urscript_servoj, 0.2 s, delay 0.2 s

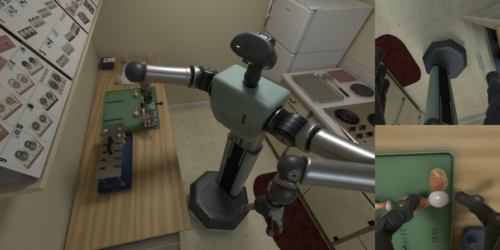R joints 108 25 122 115 47 0 74, 237 -574 102, -1 0 -100, 48 88 0, 46, tips 0 -33 145, 23 102 129, 0 31 146, -23 99 133. L joints 156 67 -140 138 -84 24 -90, 354 340 331, 0 0 -100, 48 -88 0, 126, tips 0 76 145, 23 -74 147, 0 -74 147, -23 -74 147. Torso joints 870. Base. Camera 727 330 1106, -46 -49 -74, -74 67 1
servoj([1.8843, 0.4380, 2.1263, 2.0078, 0.8269, 0.0033, 1.2854]) # right
rq_move(162) # right
set_thumb([0.000, -0.033, 0.145]) # right
set_index([0.023, 0.102, 0.129]) # right
set_middle([0.000, 0.031, 0.146]) # right
set_ring([-0.023, 0.099, 0.133]) # right
servoj([2.7206, 1.1765, -2.4446, 2.4049, -1.4578, 0.4151, -1.5688]) # left
rq_move(0) # left
set_thumb([0.000, 0.076, 0.145]) # left
set_index([0.023, -0.074, 0.147]) # left
set_middle([0.000, -0.074, 0.147]) # left
set_ring([-0.023, -0.074, 0.147]) # left
set_torso([0.870])
set_base([0.000, 0.000, 0.0000])

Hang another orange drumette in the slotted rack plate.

servoj([1.8954, 0.4465, 2.1210, 2.0196, 0.8301, -0.0120, 1.3127]) # right
set_index([0.023, 0.102, 0.130]) # right
set_ring([-0.023, 0.103, 0.129]) # right
servoj([2.7220, 1.1752, -2.4435, 2.4041, -1.4588, 0.4172, -1.5690]) # left
set_base([0.000, 0.000, 0.0001])
